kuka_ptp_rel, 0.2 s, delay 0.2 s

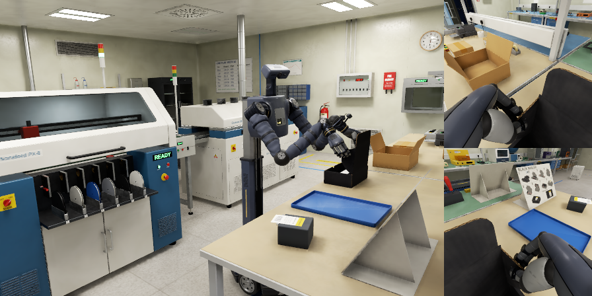R joints 37 9 -36 107 -13 -107 101, 605 -119 1041, 50 26 -83, 45 -89 0, 0, tips 16 41 123, 20 55 126, 5 52 125, -12 51 120, -27 49 109. L joints 36 7 -33 107 -16 -107 98, 604 120 1042, 50 -25 -83, -44 -90 1, 0, tips 18 -40 124, 22 -54 127, 5 -50 124, -12 -48 120, -28 -49 110. Torso joints 762. Base. Camera 1191 -1885 1428, -63 75 -19, 77 64 -3

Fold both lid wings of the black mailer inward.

R: PTP_REL {A1 -6.55, A2 3.08, A3 -3.43, A4 4.59, A5 -6.59, A6 5.95, A7 6.17}
R: SET_thumb({thumb_x -1.6, thumb_y -0.3, thumb_z 1.1})
R: SET_index({index_x 0.4, index_y 1.9, index_z 1.0})
L: PTP_REL {A1 -6.57, A2 2.94, A3 -3.96, A4 4.27, A5 -6.80, A6 5.75, A7 5.96}
